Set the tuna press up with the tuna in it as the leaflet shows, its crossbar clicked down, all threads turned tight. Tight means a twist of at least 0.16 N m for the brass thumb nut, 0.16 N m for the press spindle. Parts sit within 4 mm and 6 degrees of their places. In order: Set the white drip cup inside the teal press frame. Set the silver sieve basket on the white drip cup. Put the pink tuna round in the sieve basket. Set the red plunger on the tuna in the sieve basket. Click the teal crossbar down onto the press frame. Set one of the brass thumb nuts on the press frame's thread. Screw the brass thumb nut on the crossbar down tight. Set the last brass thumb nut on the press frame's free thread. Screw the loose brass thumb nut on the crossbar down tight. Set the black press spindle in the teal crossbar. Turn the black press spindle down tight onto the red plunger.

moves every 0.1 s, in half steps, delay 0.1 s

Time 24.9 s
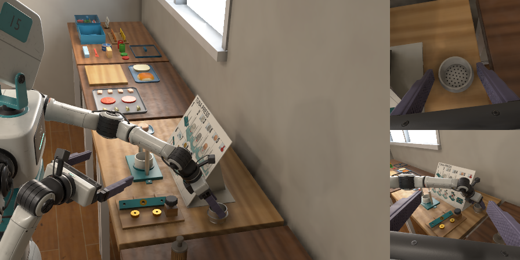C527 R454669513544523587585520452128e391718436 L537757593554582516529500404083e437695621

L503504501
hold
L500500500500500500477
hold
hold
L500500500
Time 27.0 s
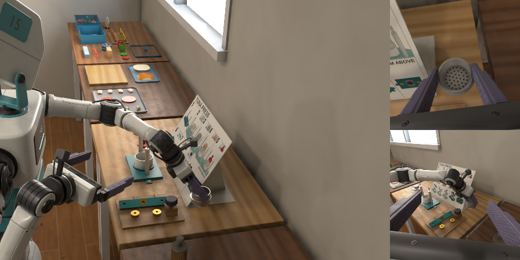C527 R454669513543523587585521452128e391718436 L517738593555582517530500405063e434689644

L411474545501494502500
L413484557501494502500
L417494567501494502500
L419502572501494502500
L422508573501494502500
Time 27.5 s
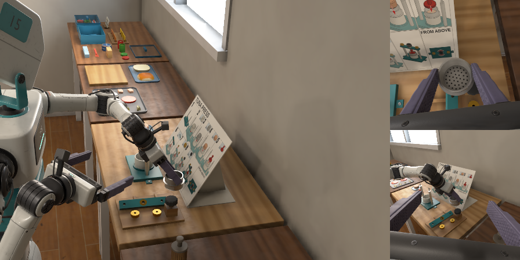C527 R454669513543523587585521452128e391718436 L493733608554582520535499406063e424690664

L421512571501494502500
L421514571501494502500
L422512573501494502500
L422512573501494502500
L425512574501494502500
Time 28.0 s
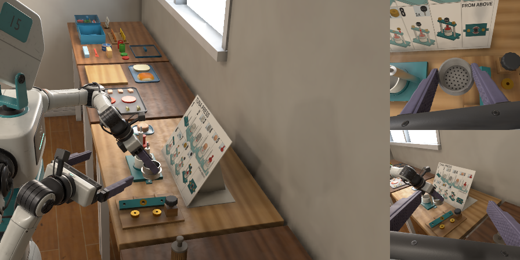C527 R454669513543523587585521452128e391718436 L472736627553582522539499408063e406691683

L431512578501494502500
L437508584501494502500
L448506589501494502500
L467506594500494500500
L487502594500494500500
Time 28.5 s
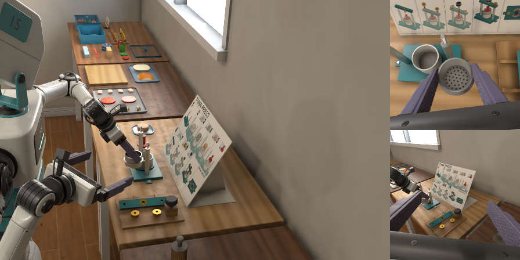C527 R454669513543523587585520452128e391718436 L455738650551582525544500410063e376686696

L502500577
L508498555500496500500
L506498530
hold
hold
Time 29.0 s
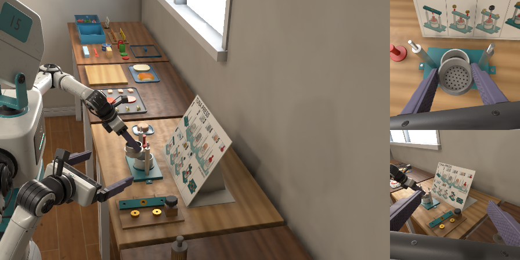C527 R454669513544523587585520452128e391718436 L455738665550582526547499412063e366682698

hold
hold
L518502508
L535506518
L543508521
L541508520e523502497
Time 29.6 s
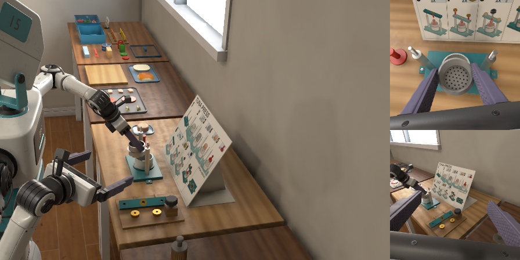C527 R454669513544523587585520452128e391718436 L460739668550582526547500412063e369684698

L525516513502500499500
L511522506
L503526501
L500526500
L497526499
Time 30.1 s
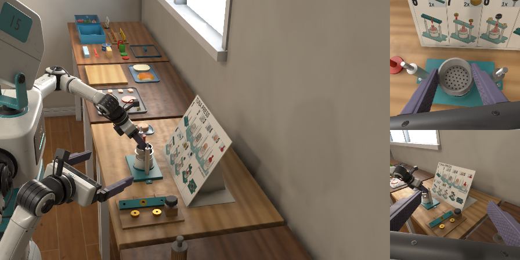C527 R454669513544523587585520452128e391718436 L465745670550582527547500412063e371685697

L497524499
L500514500
hold
hold
L500502500498500501511
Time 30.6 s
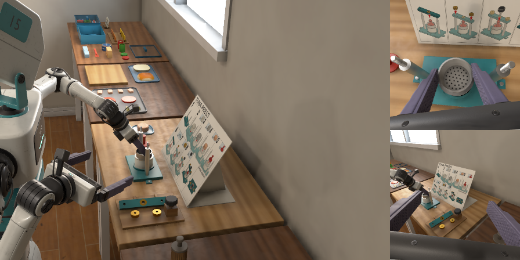C527 R454669513544523587585520452128e391718436 L465749670551582527547500412063e371686697

hold
L500502500500500500500
hold
hold
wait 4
L489480494
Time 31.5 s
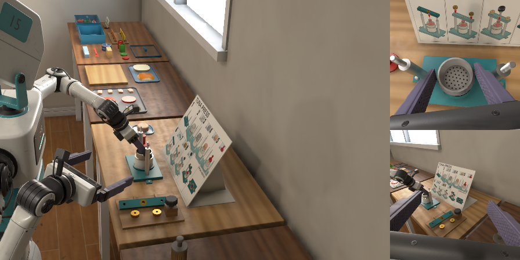C527 R454669513544523587585520452128e391718436 L465749670550582527547500412074e371686697

L476460488
L452454479
L435460479500500500503
L435476520501496502500
L445494566499490503500
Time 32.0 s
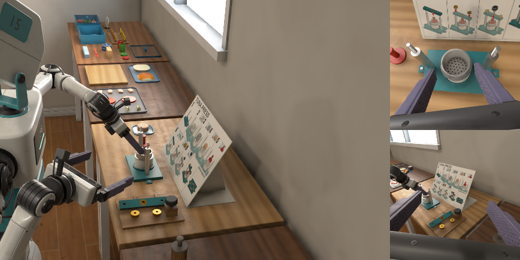C527 R454669513544523587585520452128e391718436 L454739667551582527547500412077e361680698

L454504593497488503500
L461506600499488503500
L471506603498488501500
L480506603498488501503
L494506606501488502500
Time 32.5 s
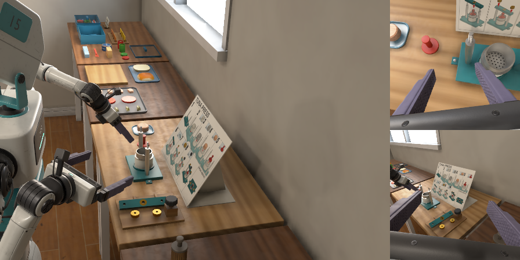C527 R454669513544523587585520452128e391718436 L443740693546583531557499418080e341671695

L505506606501488502500
L513506605501488502500
L517504603500490500503
L519504605500490500500
L521506604500488500500
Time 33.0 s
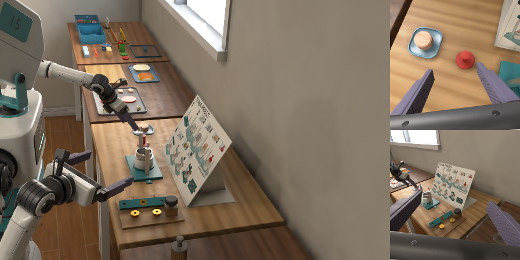C527 R454669513544523587585520452128e391718436 L445742722541584535565500424083e344672696

L520506602501488502500
L520504596501490502500
L516504576500492500500
L511502554500494500503
L506500530
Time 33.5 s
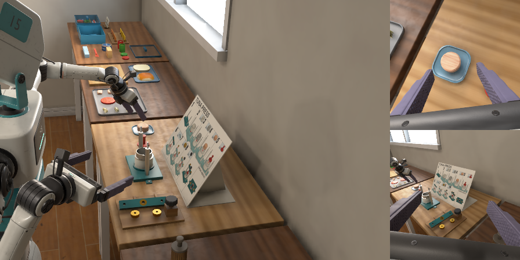C527 R454669513544523587585520452128e391718436 L450743746537585537572499430083e355678698

hold
hold
hold
hold
hold
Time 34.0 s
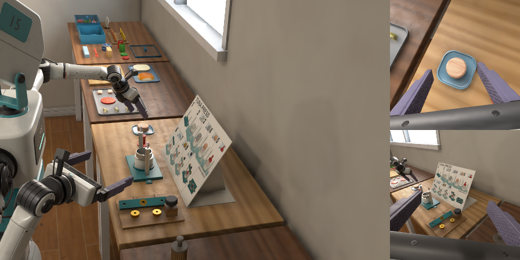C527 R454669513544523587585520452128e391718436 L451743749537585538572500431086e355678698

L508524508500498500493
L517546515500498500486
L522560517
L520562518e535518501
L518552517e530510499
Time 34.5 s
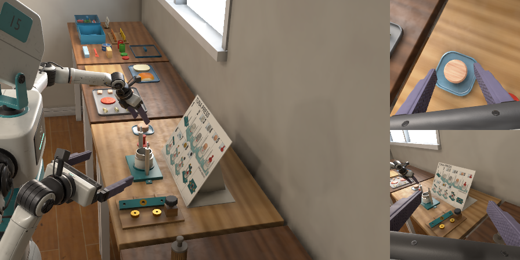C527 R454669513544523587585520452128e391718436 L454755752536585538573500431072e362682698

L514534514e525510498
L508516508
L502506504
hold
L499500498500500500477
hold
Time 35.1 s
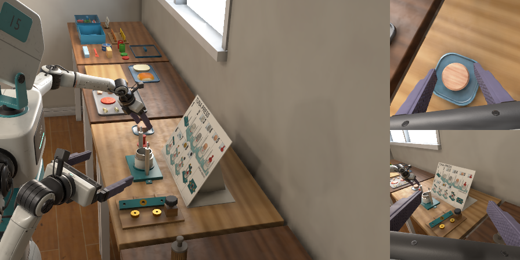C527 R454669513544523587585520452128e391718436 L456760754536585538573500431072e366684698

hold
hold
hold
hold
L500496500
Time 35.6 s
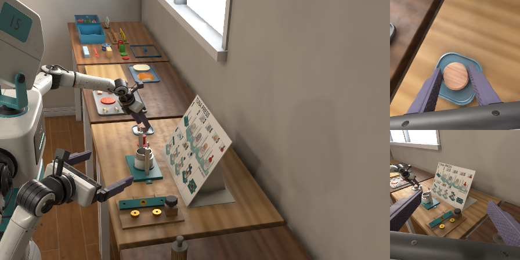C527 R454669513544523587585520452128e391718437 L456760754536585538573500431051e366684698

L500480500500500500497
L503464501
L500460500500500500496
L500464500500500500509
L500478500500500500490
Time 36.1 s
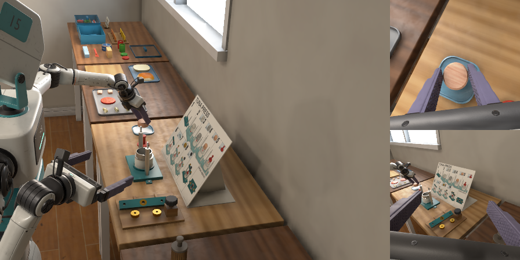C527 R454669513544523587585520452128e391718436 L456752754536585538573500431049e364682698

hold
hold
hold
hold
L500500500500500500497
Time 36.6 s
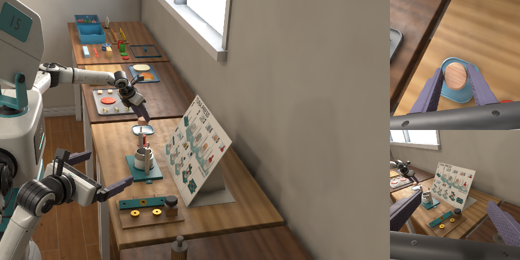C527 R454669513544523587585520452128e391718436 L456751754536585538573500431045e364682698

hold
hold
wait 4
L494494474500502500500
L487486447500506500490
L480480424500508500490
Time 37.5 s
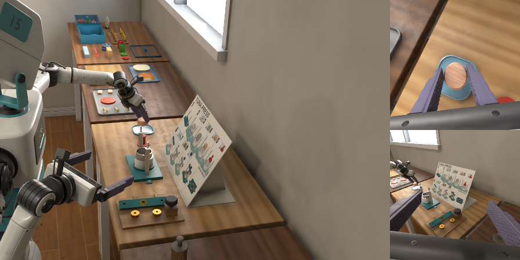C527 R454669513544523587585521452128e391718437 L455750749537585538571500430045e360680698

L478478410500510500490
L479478401500510500510
L479478396498510501500
L479480396498510501503
L481480395498512501500
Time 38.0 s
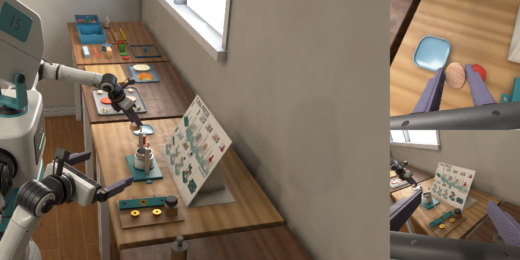C527 R454669513544523587585520452128e391718436 L449744722541584535565500424055e348675697

L481480395498512501497
L481482395498510501497
L485482396498510501500
L492482395498512501500
L504484394499512503500
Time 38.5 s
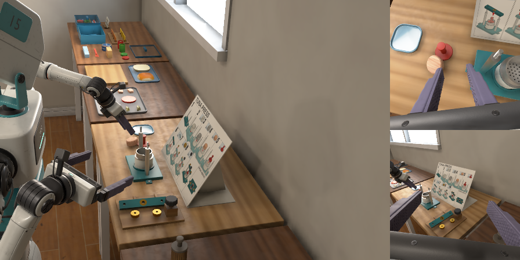C527 R454669513544523587585520452128e391718436 L445738693544585530556500417046e344673696

L520486397501512502500
L536490403500510500500
L543492411498510501500
L540492429498508501500
L529494449500506500500e558514500
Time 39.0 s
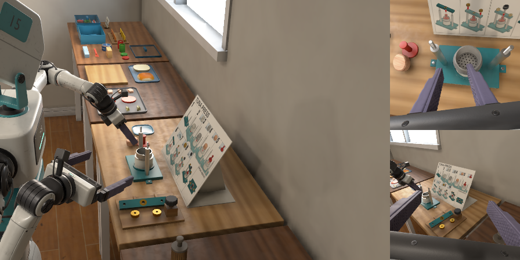C527 R454669513544523587585521452128e391718436 L454735668546585526548500413046e364681698

L515496474
hold
L498502501
hold
hold
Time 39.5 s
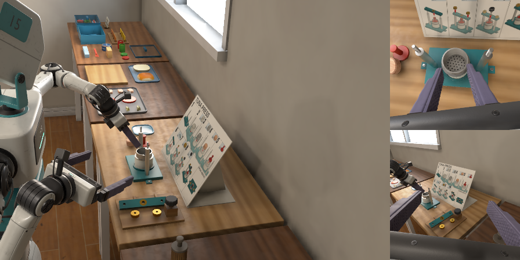C527 R454669513544523587585520452128e391718437 L455735665547585525547500412046e368681698

hold
L492504518499514503503
L484506539500528504507
L476508562500540504500
L470512575500550504507
L473514581501554502500
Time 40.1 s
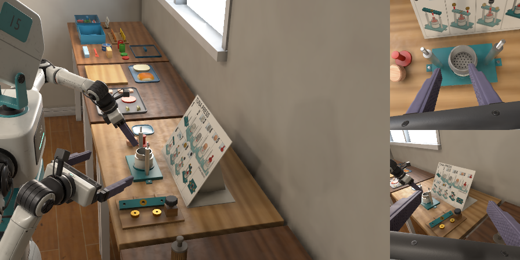C527 R454669513544523587585520452128e391718437 L451737675548587514525501403058e348675697

L477514581502554499505
L482516581502554499500
L482516581503554497505
L481516579504554494500
L481514579503552490500
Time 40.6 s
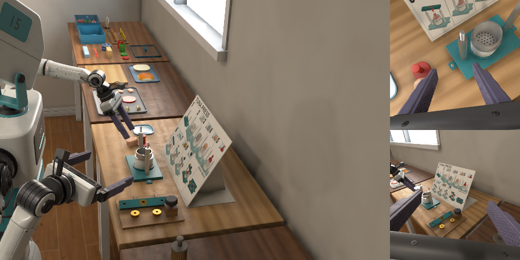C527 R454669513544523587585521452128e391718437 L445741698550586490476503403068e338671694

L483516579502552488505
L482516581504552488500
L485514573504546488500
L489510557502536488500
L491506536503524492500
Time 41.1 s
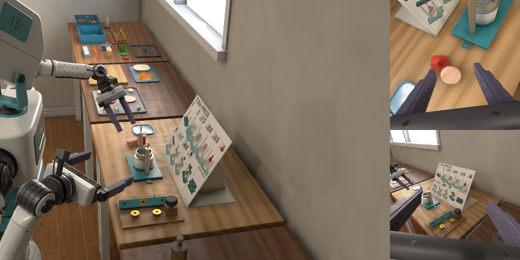C527 R454669513544523587585520452128e391718437 L440745718550580467436509424073e349676697

L496502517503510497500
L500500504502502499503
hold
hold
hold
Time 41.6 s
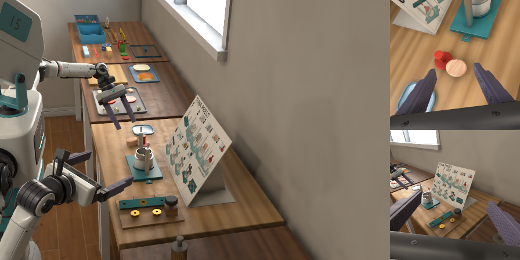C527 R454669513544523587585520452128e391718437 L440745722549579464430511429075e351677698

hold
hold
L507518495500500500497
L515534489
L520544485
L520546485
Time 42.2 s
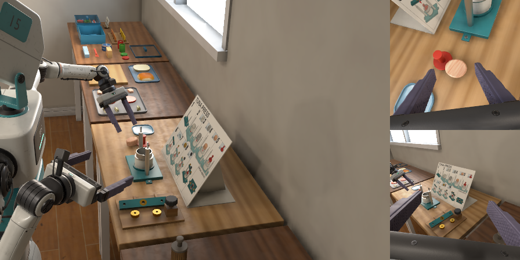C527 R454669513544523587585520452128e391718437 L442750720549579464431511429076e353678698

L518538486
L515530489500498500497
L513524490
L511520491500500500497
L507512495
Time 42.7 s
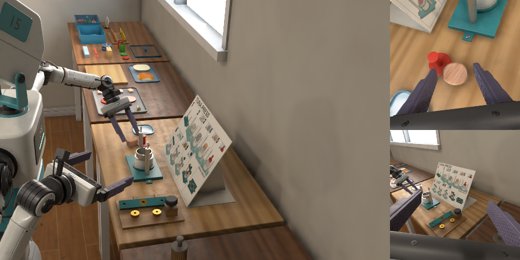C527 R454669513544523587585520452128e391718437 L446759717549579465431511428067e357680698

L504504498
L500500500
L500500500500500500497
hold
L500500500500500500497
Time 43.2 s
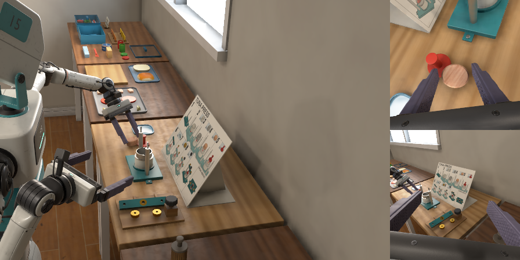C527 R454669513544523587585520452128e391718437 L447760716549579465431511429064e357680698

hold
L500500500500500500497
hold
L500500500500500500497
hold
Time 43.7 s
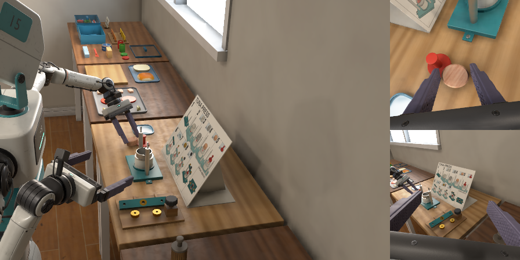C527 R454669513544523587585520452128e391718437 L447760716549579464431511429055e357680698

L500500500500500500497
hold
L500500500500500500497
hold
L500500500500500500497
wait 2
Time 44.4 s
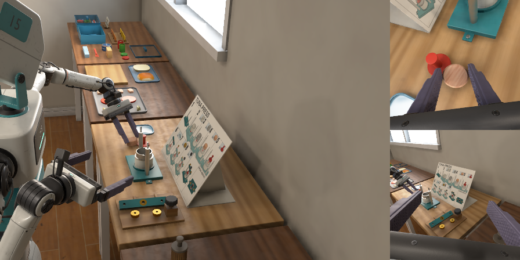C527 R454669513544523587585520452128e391718437 L447760716549579464431511429050e357680698

L496482502
L494464502
L492458501
L492464501
L497478499
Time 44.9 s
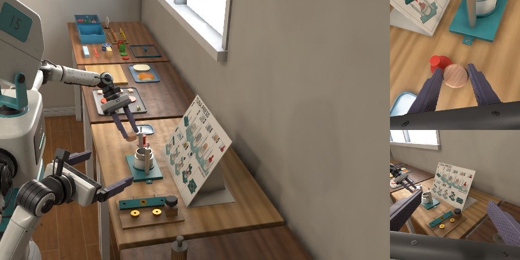C527 R454669513544523587585520452128e391718437 L445752717549579465431511429050e354678698

hold
L500500500
hold
L499498498500498500500
L500494485500490504500
L502486469499478509500
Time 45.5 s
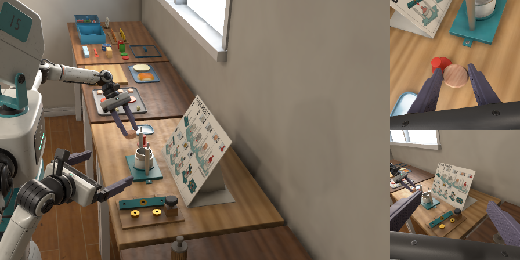C527 R454669513544523587585520452128e391718437 L445751716549580465432511427050e352677698

L504478451499468513500
L505472438497460514500e454486493
L506472430497454514500e459490491
L506470430498452512500e471492492
L504470431498452512500
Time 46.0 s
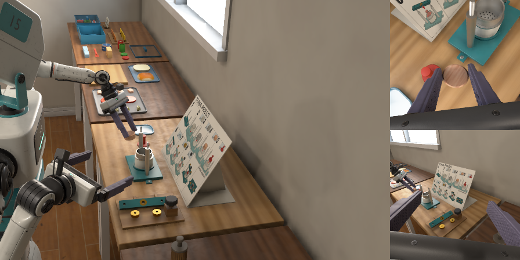C527 R454669513544523587585520452128e391718436 L447745701549586482460503408050e341674695

L504468431497452510500
L506472430497452508500
L510474431496452506500
L516482433497450503500
L522490433498450501500
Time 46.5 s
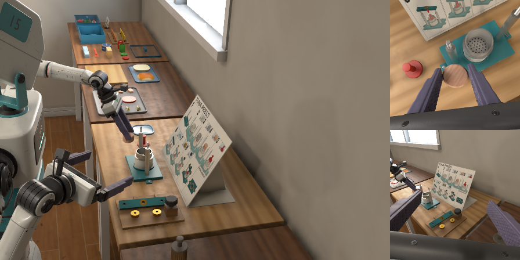C527 R454669513544523587585520452128e391718436 L448737682546589503505501400050e346674697

L526492433498452501500
L527492439499454498500
L521494452500462496500
L516496465498472496500
L508498484499486498500
